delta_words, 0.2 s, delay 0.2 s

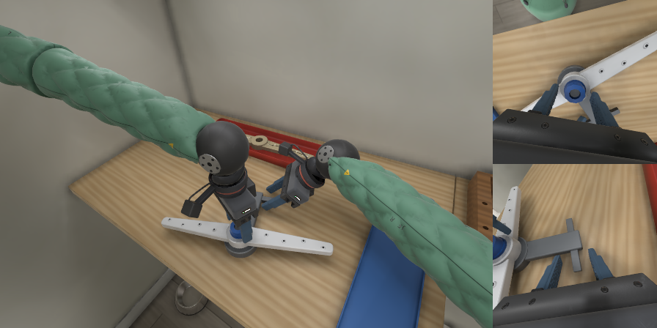R 12 480 428, -70 69 19, 26 0 97, 50. L -61 433 312, 1 100 0, -51 0 86, 60. Camera 499, -7 64 76, 99 10 0

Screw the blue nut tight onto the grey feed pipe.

R right 4 up 6 near 1 tipaway 0 close 1 L up 7
